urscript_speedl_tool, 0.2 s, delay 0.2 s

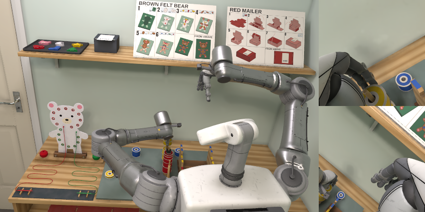R 238 496 1125, 0 100 0, -11 0 99, 104, tips 9 -10 133, 25 112 135, 7 113 135, -11 113 131. L 110 881 1290, 15 99 0, 0 1 -100, 48, tips 13 -18 134, 26 -81 135, 7 -82 135, -11 -47 60. Base. Camera 1058, 3 46 89, 100 -7 0

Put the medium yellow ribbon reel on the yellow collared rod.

speedl(in_tool([0.000, 0.000, 0.000, 0.00, 0.00, 0.00]), a=5) # right
rq_move(0) # right
set_thumb([0.000, 0.000, 0.000]) # right
set_index([0.000, 0.000, 0.000]) # right
set_middle([0.000, 0.000, 0.000]) # right
set_ring([0.000, 0.000, 0.000]) # right
speedl(in_tool([-0.005, 0.000, 0.032, 0.00, 0.00, 0.00]), a=5) # left
rq_move(132) # left
set_thumb([0.000, 0.011, 0.000]) # left
set_index([0.000, -0.010, 0.000]) # left
set_middle([0.000, -0.005, -0.005]) # left
set_ring([0.000, 0.000, 0.000]) # left
set_base([0.000, 0.000, 0.00])
